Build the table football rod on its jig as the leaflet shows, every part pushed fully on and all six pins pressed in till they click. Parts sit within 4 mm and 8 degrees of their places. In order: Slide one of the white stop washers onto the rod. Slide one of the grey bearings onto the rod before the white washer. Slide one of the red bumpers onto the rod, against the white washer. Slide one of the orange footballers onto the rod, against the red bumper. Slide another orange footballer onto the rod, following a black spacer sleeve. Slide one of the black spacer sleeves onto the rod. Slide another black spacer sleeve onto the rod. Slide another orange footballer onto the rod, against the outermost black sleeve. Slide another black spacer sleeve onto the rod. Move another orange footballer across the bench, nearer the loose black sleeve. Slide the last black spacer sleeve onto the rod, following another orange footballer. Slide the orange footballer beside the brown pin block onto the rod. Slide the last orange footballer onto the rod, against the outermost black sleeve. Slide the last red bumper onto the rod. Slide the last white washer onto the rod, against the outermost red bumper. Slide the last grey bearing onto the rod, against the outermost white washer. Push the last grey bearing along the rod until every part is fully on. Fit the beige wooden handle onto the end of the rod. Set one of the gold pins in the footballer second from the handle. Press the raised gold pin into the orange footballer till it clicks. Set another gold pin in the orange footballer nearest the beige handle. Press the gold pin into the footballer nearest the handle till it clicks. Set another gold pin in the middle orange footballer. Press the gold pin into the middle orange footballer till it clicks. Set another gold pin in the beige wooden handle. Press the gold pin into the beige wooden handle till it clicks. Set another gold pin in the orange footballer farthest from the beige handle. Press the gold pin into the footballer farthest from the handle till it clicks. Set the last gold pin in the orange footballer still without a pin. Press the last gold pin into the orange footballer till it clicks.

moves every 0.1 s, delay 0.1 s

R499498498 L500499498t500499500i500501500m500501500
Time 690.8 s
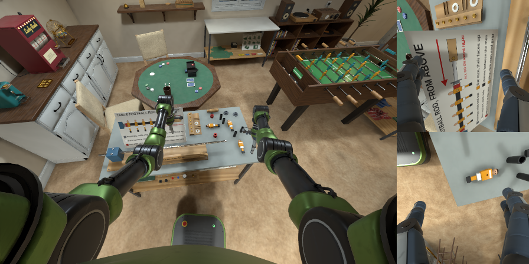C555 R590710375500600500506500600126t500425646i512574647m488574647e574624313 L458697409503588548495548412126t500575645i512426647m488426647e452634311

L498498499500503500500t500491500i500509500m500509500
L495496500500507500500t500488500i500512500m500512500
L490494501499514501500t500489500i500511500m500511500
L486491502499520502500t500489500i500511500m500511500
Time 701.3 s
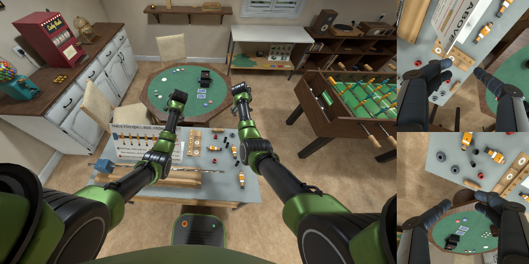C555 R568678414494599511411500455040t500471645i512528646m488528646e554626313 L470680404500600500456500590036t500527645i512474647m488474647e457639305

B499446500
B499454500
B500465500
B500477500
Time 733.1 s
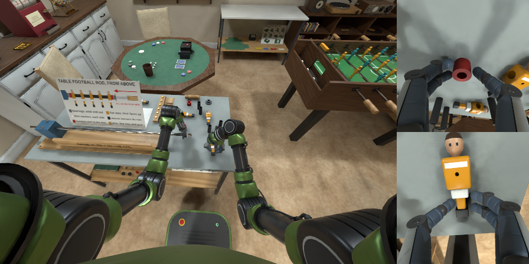C555 R525686348500600500600500495024t500479645i512521646m488520646e556656266 L478686392525597506479500598032t500525645i512477647m488475646e455650287

Rt500505500i500496500m500495500 Lt500495500i500505500m500504500
Rt500505500i500496500m500495500 Lt500501500i500505500m500504500
Rt500503499i500499500m500498499 Lt500497499i500503499m500502500
Rt500508496i500494498m500494497 Lt500490496i500507497m500506498
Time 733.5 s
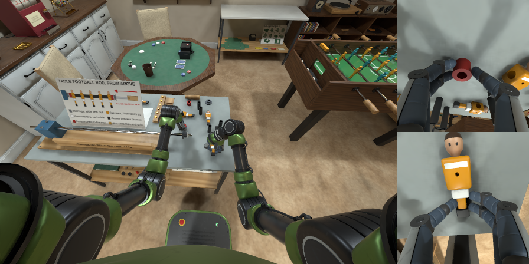C555 R525686348500600500600500495018t500483646i512518647m488517647e556656266 L478686392525597506479500598026t500523646i512481647m488479647e455650287

Rt500514493i500490496m500489495 Lt500483494i500510496m500509497
R500498499t500515493i500488495m500488495 L500498499t500484494i500511496m500511496
R500494499t500514494m500488496 L500494499i500512496m500512496
R500488499 L500488499500501501500
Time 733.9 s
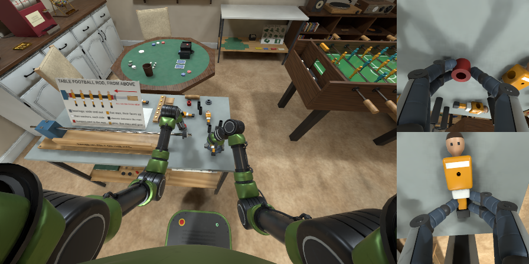C555 R525686348500600500600500495015t500485644i512518646m488516646e556656266 L478686392525597505479500598023t500520644i512481646m488479646e455650287

R501478499502501500500i500488496 L500479500502502504500t500486495
R503467500504503501500 L501473502506505510500
R508451501509506502500 L501472504513510519500
R513438502514509503500 L502477506520514528500
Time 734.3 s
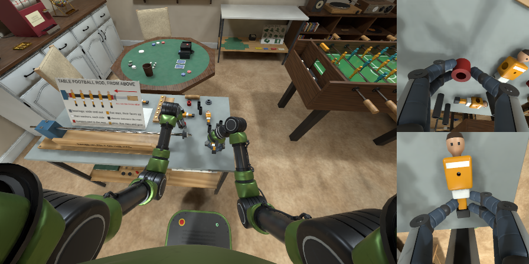C555 R526679348499600503600501493015t500485644i512518646m488516646e556656266 L478680392519598508483495598023t500520644i512481646m488479646e456650288

R518430503518511503500 L504486507526517534500
R520428503519512503500 L506494506530518535500
R521428503519512504500 L510502504531515535500
R522428504519512504500 L514506501530511534500
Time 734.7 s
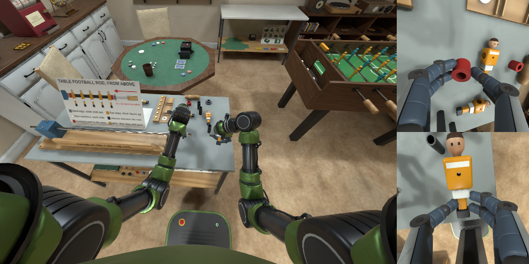C555 R531655350497597523598507481015t500485644i512518646m488516646e556656266 L478675396486592536509465593023t500520644i512481646m488479646e459653281

R521432504518511503500 L520506498526506532500
R520437504517510503500 L524506494522500530500
R517449503514508502500 L526505491519494530500
R513461502511506502500 L527505487518488530500
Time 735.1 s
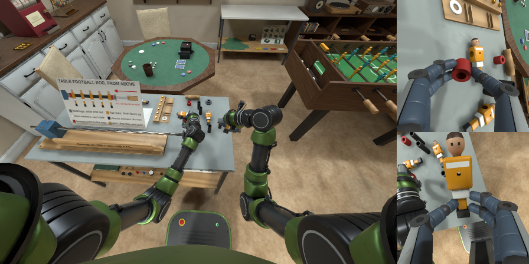C555 R538633353497590543594517472015t500485644i512518646m488516646e558655271 L484677396458568561531448579023t500520644i512481646m488479646e461655272

R508477501506504501500 L530502482518483530500
L534499475516479530500
L539495464508474527500
L541492454498470523500
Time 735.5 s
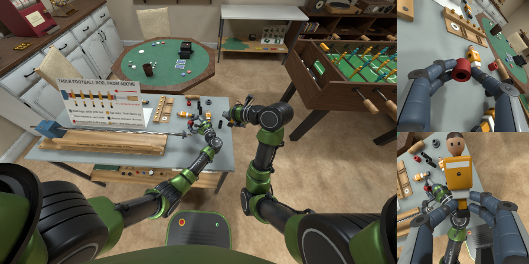C555 R541625353498587549593520469015t500485644i512518646m488516646e559653275 L493678390428536559535445576023t500520644i512481646m488479646e471652276

L535486445487469518500
L524483442480470514500
L511483448479475509500
L501486459482481506500
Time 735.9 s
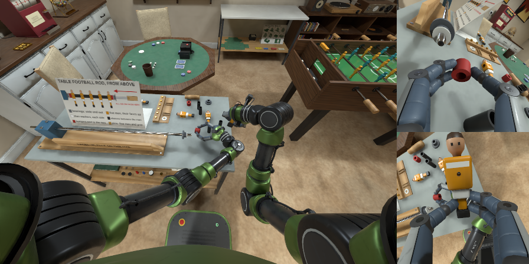C555 R541625353498587549593520469015t500485644i512518646m488516646e558653275 L504674371407523527517462591023t500520644i512481646m488479646e490641285

L496491475489488503500
R498499499t500513495i500487495
hold
L498499499499499500500
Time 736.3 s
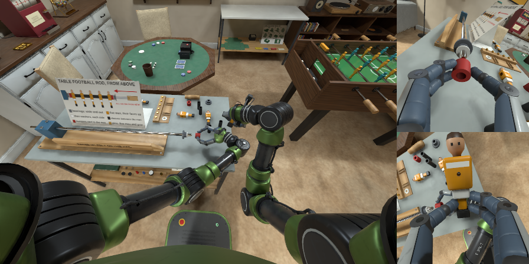C555 R541625353498587549593520469015t500485644i512518646m488516646e559653275 L504671363403522512506474596023t500520644i512481646m488479646e494639285

hold
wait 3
R498499499 L498499499
Lt500487496m500513495
L498499499
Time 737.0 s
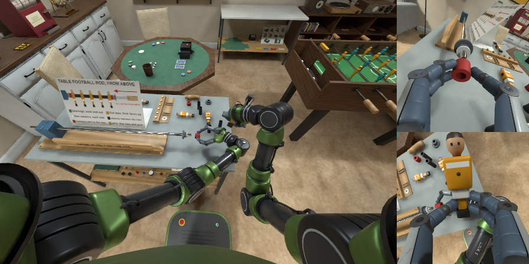C555 R541625353498587549593520469015t500485644i512518646m488516646e559653275 L504671363403522511506474597023t500520644i512481646m488479646e493639286

hold
hold
L492499501500498499500
L485498502500497497500
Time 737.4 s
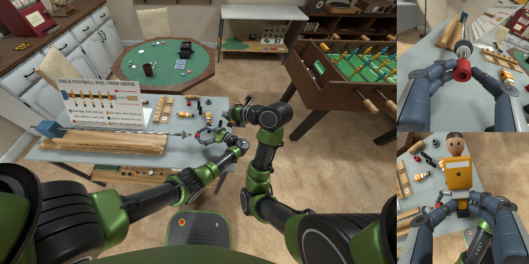C555 R541625353498587549593520469015t500485644i512518646m488516646e558653275 L503671363403522511506474597023t500521645i512482646m488480646e493639286

L482498502500496497500
L483498501
L484499500
L483500500
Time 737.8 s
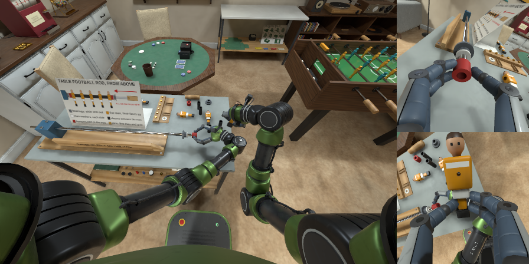C555 R541625353498587549593520469015t500485644i512518646m488516646e559653275 L499670364403524508501474597023t500521645i512482646m488480646e490641285

L479499500
L474499500
L475499500
L481500500
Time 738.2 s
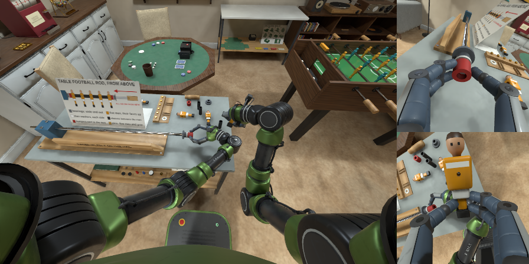C555 R541625353498587549593520469015t500485644i512518646m488516646e558653275 L492670364403525508501474597023t500521645i512482646m488480646e485644283

Rt500512496 L489500500
hold
L498499499
hold
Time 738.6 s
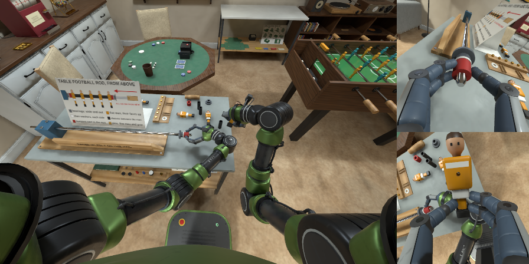C555 R541625353498587549593520469015t500484645i512517646m488516646e559653275 L488670364403524508501474597023t500521645i512482646m488480646e482646282

hold
hold
Lt500489497i500509497m500509497
Lt500496499i500503499m500503499
Lt500501500i500499500m500499500
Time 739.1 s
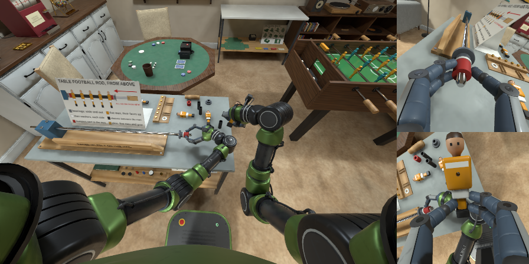C555 R541625353498587549593520469015t500484645i512517646m488515646e559653275 L488670364403524508501474597023t500521645i512482646m488480646e482647282

Lt500502500i500498500m500498500
Lt500503500i500497500m500497500
Lt500503500i500497500m500497500
hold
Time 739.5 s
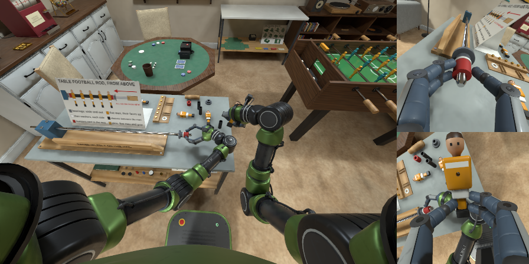C555 R541625353498587549593520469015t500484645i512517646m488515646e559653275 L488670364403524508501474597028t500524645i512480647m488477646e482647282

Li500496500m500499500
L500499499t500501500
L504499499m500499500
L510499499
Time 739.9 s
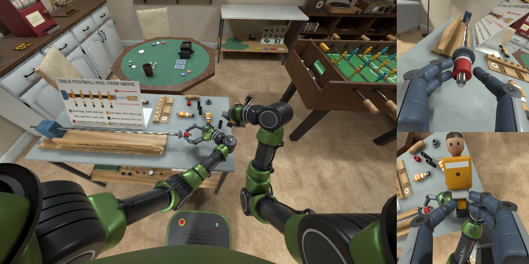C555 R541625353498587549593520469015t500484645i512517646m488515646e559653275 L488670364403524508501474597034t500526645i512475647m488475646e482647282

L516499498i500499500
L520499498
L521499497501500500500
L520496496501500501500
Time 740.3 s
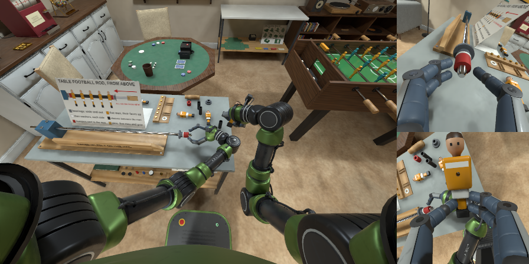C555 R541625353498587549593520469015t500484645i512517646m488515646e559653275 L493670364403524508501474597035t500526645i512474647m488474646e485644283

L513489491503499504500
L504480487505498508500
L492475484507496511500
L481475484508495513500
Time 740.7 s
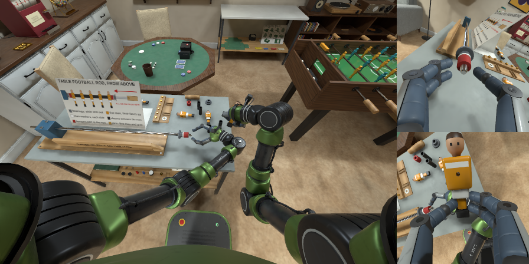C555 R541625353498587549593520469015t500484645i512517646m488515646e558653275 L497666361402518507502471596035t500526645i512474647m488474646e489642284

L467477486509493515500
L456477488511492516500
L443474489514490519500
L435470489516490521500
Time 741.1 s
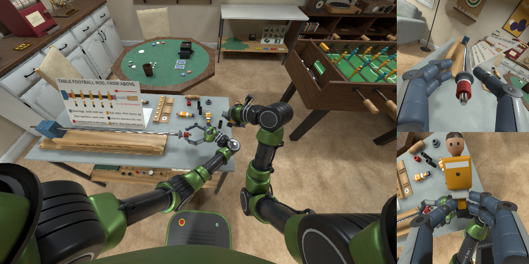C555 R541625353498587549593520469015t500484645i512517646m488515646e558653275 L486658357400501501500461592035t500526645i512474647m488474646e483646281

L430465489518491522500
L430463487518494523500
L430463485517497523500
R498500499 L429466482512500522500
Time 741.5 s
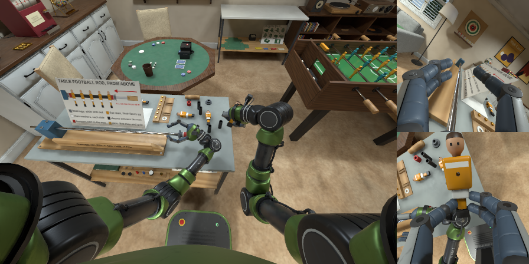C555 R541625353498587549593520469015t500484645i512517646m488515646e559653275 L464646352403478489504443582035t500526645i512474647m488474646e470653276

R494505499498499499500 L427474480503503518500
R488512499496497499500 L428484477493505513500
R479522498492495499500 L437498470483509503500
R470532498488492498500 L450509461477511492500
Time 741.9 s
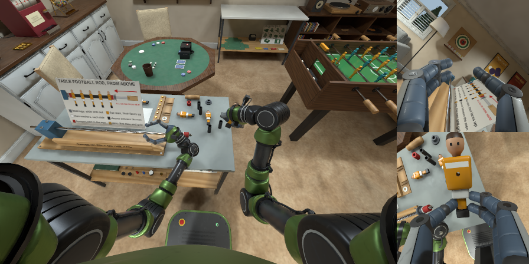C555 R538627353498588547593519470015t500484645i512517646m488515646e558653275 L440637346409460491517443580035t500526645i512474647m488474646e455658261

R460543498483490498500 L465523451476511481500
R453552498480488497500 L476534445477509474500
R449557499479488497500 L484545443481505471500
R447558499479487496500 L489551444485501471500
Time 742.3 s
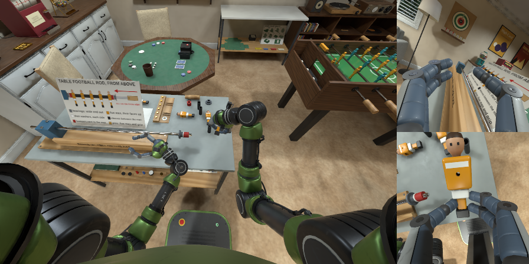C555 R525642353496596528597511478015t500484645i512517646m488515646e555653275 L428646331402481511517463591035t500526645i512474647m488474646e442658234

R449556498480488496500 L492552448489498473500
R453551498481489497500 L493549453491497476500
R462542497485491498500 L495541462494496480500
R471531498489493499500 L496531470495497485500
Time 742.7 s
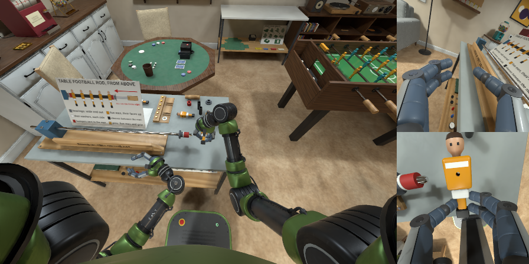C555 R508662352499600504599502490015t500484645i512517646m488515646e549652277 L425664313402513511507472596035t500526645i512474647m488474646e431653221

R483518498494496499500 L499518482
R493508499497498500500 L500509491499499496500
L501502497500499498500
hold
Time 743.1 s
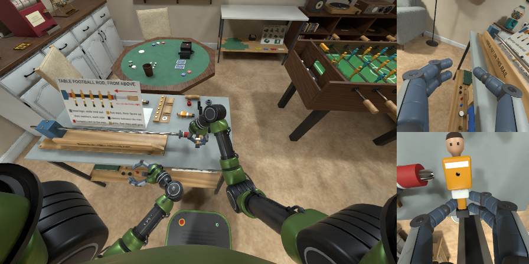C555 R502668351500600496600500495015t500484645i512517646m488515646e546650279 L425671308403524509502474597035t500526645i512474647m488474646e426651218

hold
hold
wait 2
R502500499 L502499500
hold
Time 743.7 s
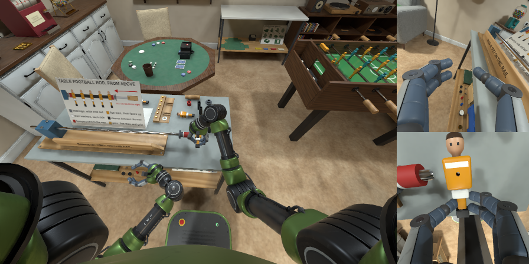C555 R503668351500600496600500495015t500484645i512517646m488515646e546650280 L425671308403525508501474597035t500526645i512474647m488474646e426651218

hold
L501500499
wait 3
R493499500
R486499500499500499500
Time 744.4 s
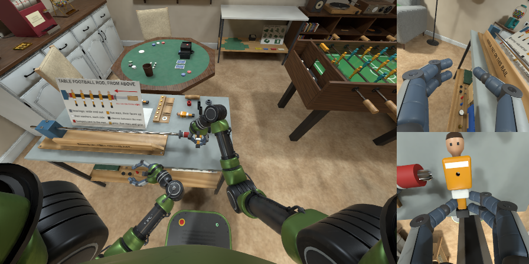C555 R503668351500600496600500495015t500484645i512517646m488515646e546651279 L425671308403525508501474597035t500526645i512474647m488474646e426651219

R483499500
R484499500
R485500500
R484499500
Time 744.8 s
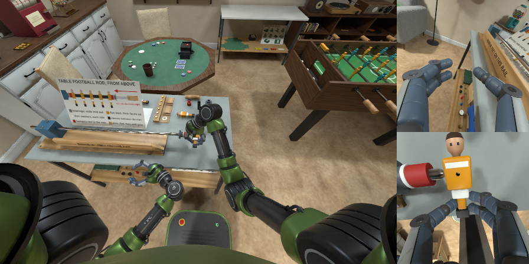C555 R498668351501600495600499495015t500484645i512517646m488515646e544649281 L425671308403525508501474597035t500526645i512474647m488474646e426651219

R480499500
R474499501
R462500501
R451499502
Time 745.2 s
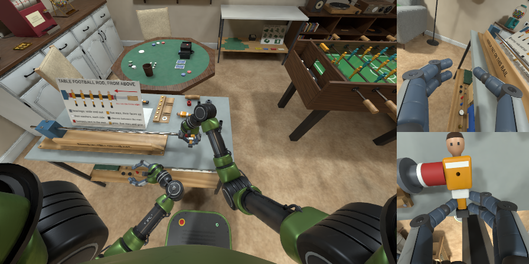C555 R491668352501600495600499495015t500484645i512517646m488515646e541648282 L425671308403525508501474597035t500526645i512474647m488474646e426651219

R441499502
R437499503
R434499503
R433499503
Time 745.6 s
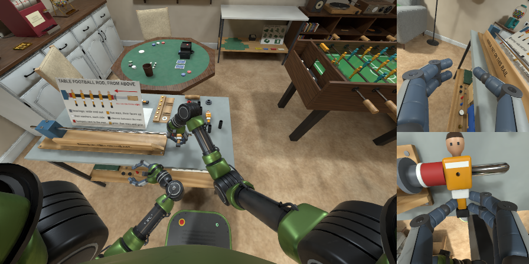C555 R473668353501600495600499495015t500484645i512517646m488515646e533644286 L425671308403525508501474597035t500526645i512474647m488474646e426651219

R433499502
R435499502
R443499502
R454499502
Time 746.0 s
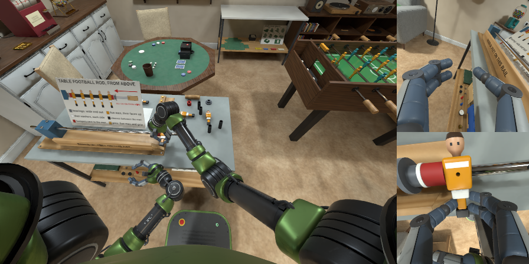C555 R451668354501600495600498495015t500484645i512517646m488515646e520635291 L425671308403525508501474597035t500526645i512474647m488474646e426651219

R465499501
R474499500
R485499500
hold
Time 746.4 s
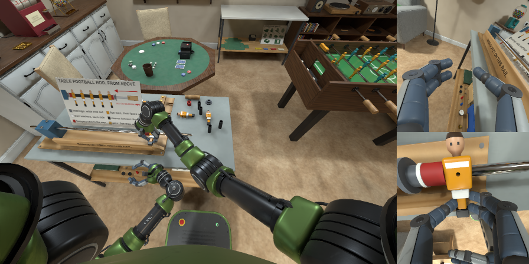C555 R437668355501600495600498495015t500484645i512517646m488515646e512627294 L426671308403525508501474597035t500526645i512474647m488474646e426651219

R499499499
hold
hold
Rt500510496i500490496m500492497
Rt500503499i500497499m500497499
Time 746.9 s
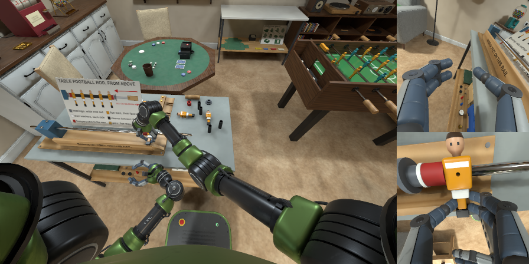C555 R435668355501600495600499495016t500484645i512517646m488515646e511626294 L425671308403525508501474597035t500526645i512474647m488474646e426651219

Rt500499500i500501500m500501500
Rt500498500i500502500m500502500
Rt500497500i500503500m500503500
Rt500496500i500504500m500504500
Rt500494500i500505500m500506500
Ri500503500
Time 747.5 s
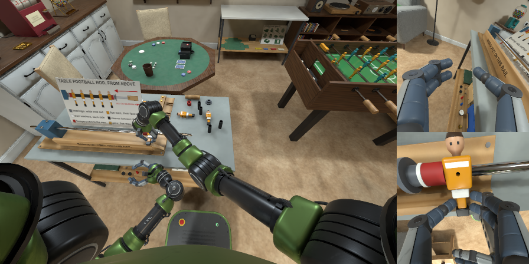C555 R435668355501600495600499495023t500480645i512521646m488519646e511626294 L425671308403525508501474597035t500526645i512474647m488474646e426651219

hold
Rt500498500m500502500
R501498499
R501494499
R502488500
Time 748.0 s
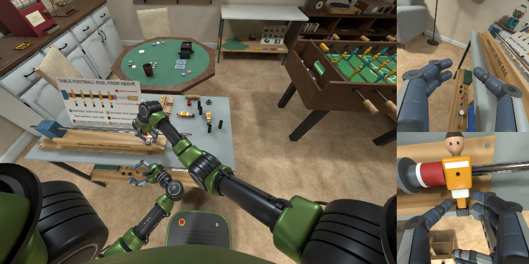C555 R435668355501600495600499495032t500474645i512524646m488524646e511626294 L425671308403525508501474597035t500526645i512474647m488474646e426651219

R507479503502501501500
R515473508504502502500 L501499500
R532471518509505505500 L504496505501500498500
R549475527512507506500 L508493513502500495500
